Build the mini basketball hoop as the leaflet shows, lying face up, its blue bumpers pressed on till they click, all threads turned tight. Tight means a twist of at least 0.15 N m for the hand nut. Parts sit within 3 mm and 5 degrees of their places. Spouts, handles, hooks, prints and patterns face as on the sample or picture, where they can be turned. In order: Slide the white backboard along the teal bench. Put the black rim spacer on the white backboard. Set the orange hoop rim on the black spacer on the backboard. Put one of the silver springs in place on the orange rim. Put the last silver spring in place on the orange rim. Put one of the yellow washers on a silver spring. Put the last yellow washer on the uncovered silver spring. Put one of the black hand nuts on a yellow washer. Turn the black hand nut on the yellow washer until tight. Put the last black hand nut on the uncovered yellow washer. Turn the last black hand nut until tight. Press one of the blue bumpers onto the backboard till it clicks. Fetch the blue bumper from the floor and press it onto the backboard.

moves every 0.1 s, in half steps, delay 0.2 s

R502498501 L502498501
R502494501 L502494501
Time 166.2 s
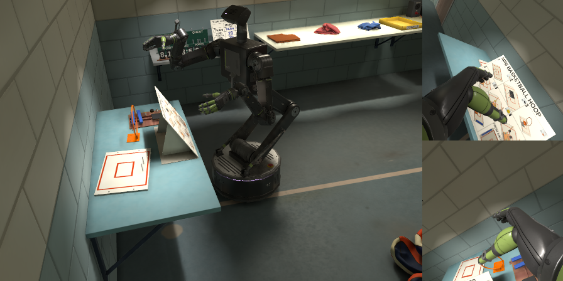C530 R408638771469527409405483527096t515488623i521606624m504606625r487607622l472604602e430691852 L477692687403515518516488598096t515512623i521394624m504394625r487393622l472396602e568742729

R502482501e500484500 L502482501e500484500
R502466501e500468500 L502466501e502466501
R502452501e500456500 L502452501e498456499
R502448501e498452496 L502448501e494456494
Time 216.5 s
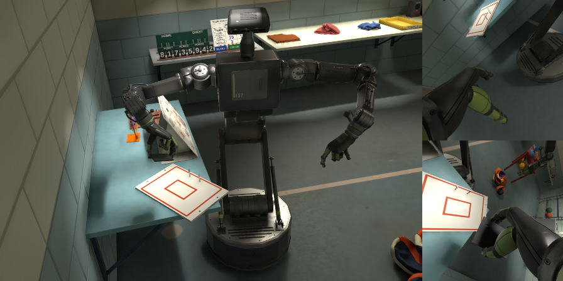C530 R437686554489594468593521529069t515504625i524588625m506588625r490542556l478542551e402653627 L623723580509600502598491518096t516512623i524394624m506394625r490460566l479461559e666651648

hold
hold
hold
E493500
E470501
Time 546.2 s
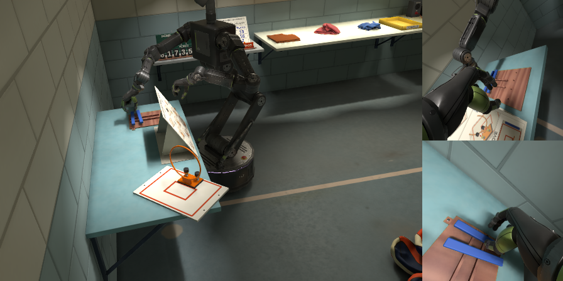C530 R362731758500600501402500479030t514524625i524569626m507569625r490540566l478539560e393670839 L440709752469595504579528446030t515476624i524431625m506430625r490460566l478461559e545683722

R500530502
R502526504
R500520504
R500512502
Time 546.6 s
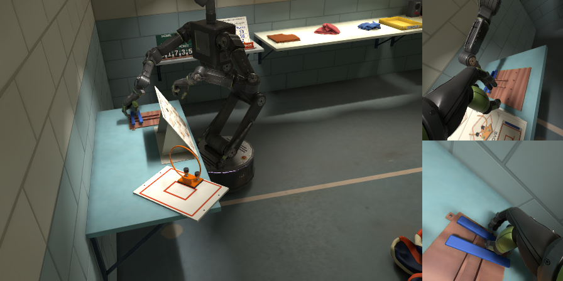C530 R362738757501600501403501478030t514524625i524569626m507569625r490540566l478539560e395673838 L440709752469595504580528446030t515476624i524431625m506430625r490460566l478461559e545683722

hold
hold
Rt501506500i500494500m500496501
hold
Rt500506500i500494500m500495500
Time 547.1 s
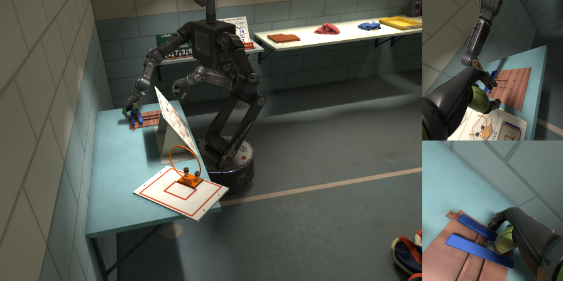C530 R362741757501600501403501478030t515524625i524569626m507569625r490540566l478539560e396674838 L440709752469595504579528446030t515476624i524431625m506430625r490460566l478461559e545683722

Rt500505500i500494500m500494500
Rt500500499i500499500m500494500
Rt500502499i500498499m500499499
Rt501513496i499494498m499496497r500500499l501500499
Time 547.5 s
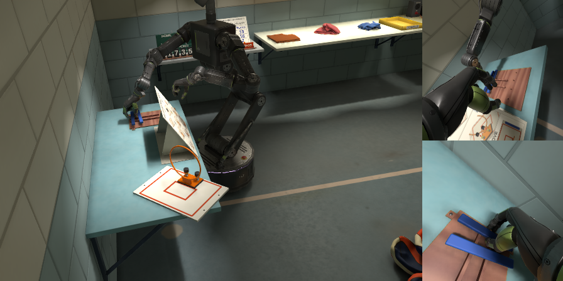C530 R362740757501600501403501478019t515529625i524562626m507563626r490540566l478539560e396674838 L440709752469595504579528446030t515476624i524431625m506430625r490460566l478461559e545683722

Rt502524492i498489496m499492495r500500497l501500497
Rt503530488i498485495m499487494
Rt503528489r500500497
Rr500500497l501501497
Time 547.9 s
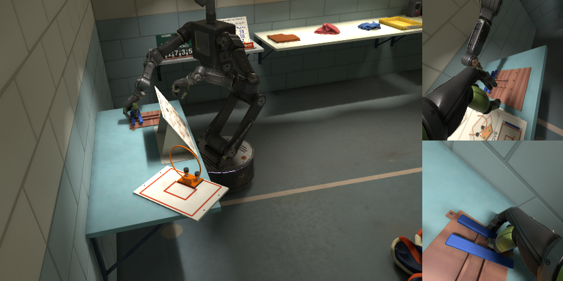C530 R362741757501600501403501478016t515531624i524562625m506562625r490540564l479539558e396674838 L440709752469595504579528446030t515476624i524431625m506430625r490460566l478461559e545683722

hold
Rr500500497
Rt504528489r500501497l500500498
hold
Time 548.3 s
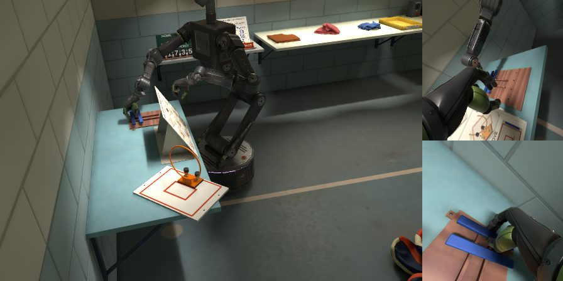C530 R362741757501600501403501478015t514532624i524561625m507562625r490540560l479540555e396674838 L440709752469595504579528446030t515476624i524431625m506430625r490460566l478461559e545683722

R502494502r500501498l500500498
R502480502
R500464502e488480502
R498454506r499501499l500501499e484474508
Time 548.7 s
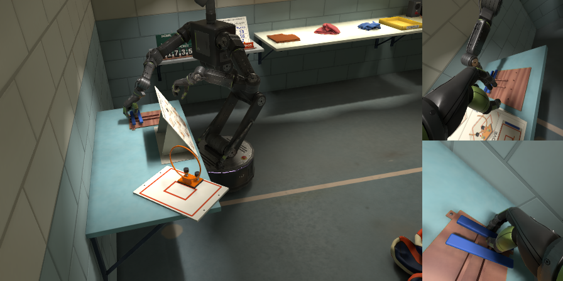C530 R362739757501600501403501478015t514532624i524561625m507562625r490541558l479540552e396674838 L440709752469595504579528446030t515476624i524431625m506430625r490460566l478461559e545683722

R498450512500496502500
R496454526500486502500
R492460542500478502500t505527489r500501499l500501499
R488466558502470504500
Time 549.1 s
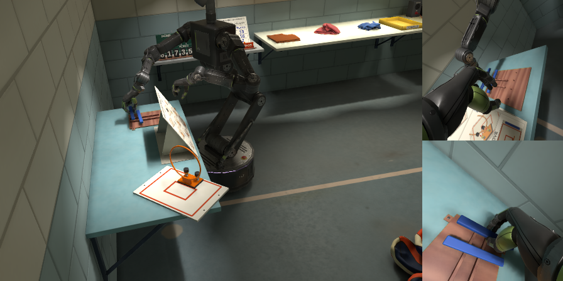C530 R361731759500600501403500475015t514532624i524561626m507562625r490542557l479541552e393670840 L440709751469595504579528446030t515476624i524431625m506430625r490460566l478461559e545683722

R488470566502466506500
R489472568500464506500
R489472568500464504500e475472592 L498498504
R488472566500462504500 L486502514502496498500
